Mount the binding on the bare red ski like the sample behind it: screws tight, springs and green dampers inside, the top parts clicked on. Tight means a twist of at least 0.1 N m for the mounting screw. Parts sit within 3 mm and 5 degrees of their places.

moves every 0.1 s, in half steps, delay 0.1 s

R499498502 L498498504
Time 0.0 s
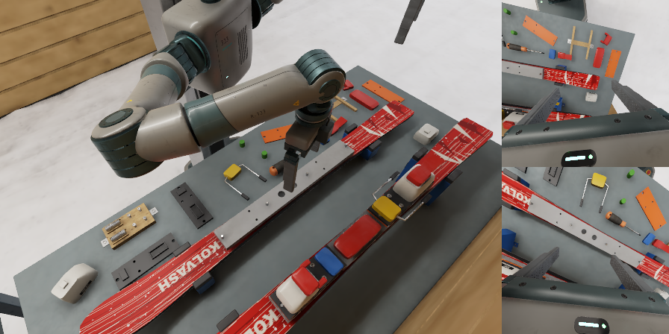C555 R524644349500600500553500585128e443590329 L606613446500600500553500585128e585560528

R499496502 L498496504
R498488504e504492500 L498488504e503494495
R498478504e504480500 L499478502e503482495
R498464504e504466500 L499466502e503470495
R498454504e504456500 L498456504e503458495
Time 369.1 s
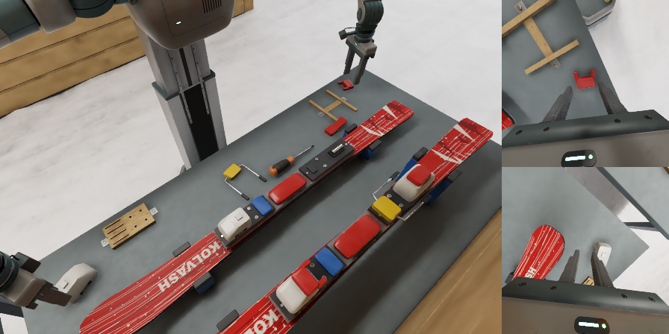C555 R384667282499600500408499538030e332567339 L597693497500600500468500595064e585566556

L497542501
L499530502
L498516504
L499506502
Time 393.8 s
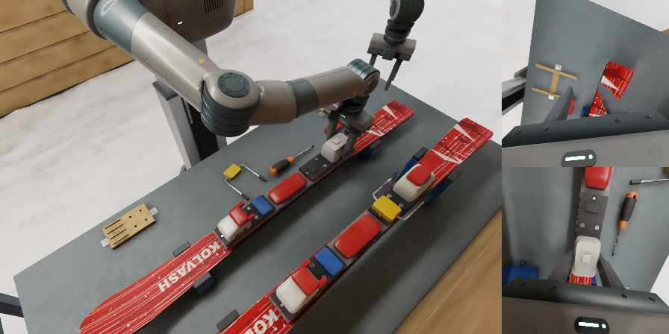C555 R559675388500600500438500579055e484590351 L604668454500600500591500459060e598568532

hold
R497506501
R497516501
R497522501
R497528501 L497498501
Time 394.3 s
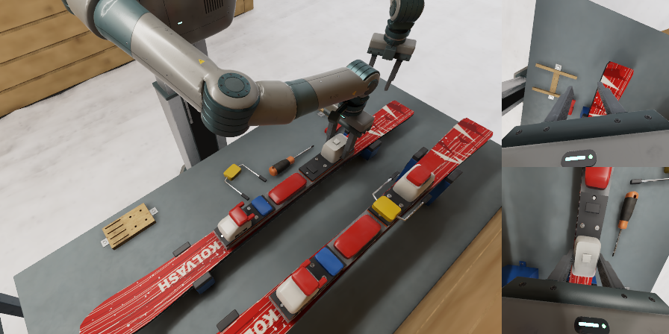C555 R559676388500600500438500579055e484591351 L604668454500600500591500459060e598568532

R497534501
R497536501
R496538500
R497534501
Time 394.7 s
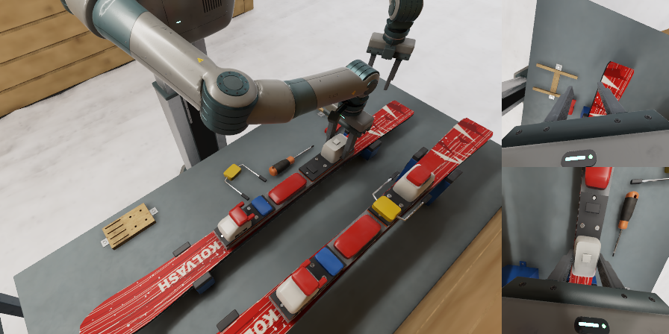C555 R559676388500600500438500579055e484591352 L603667454500600500591500459060e598568532

R497526501
R497514501
R497506501
R497498501
R497494501
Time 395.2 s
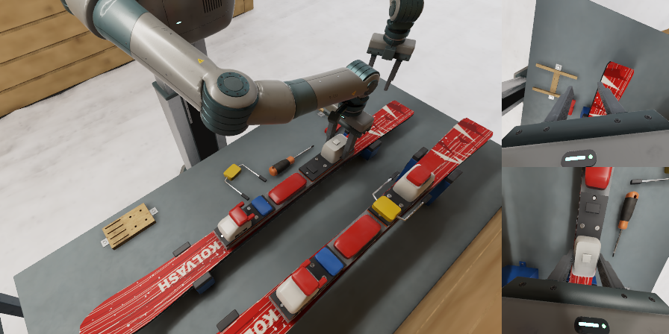C555 R559676388500600500438500579055e484591352 L604668454500600500591500459060e598568532

R497492501
R497490501
hold
hold
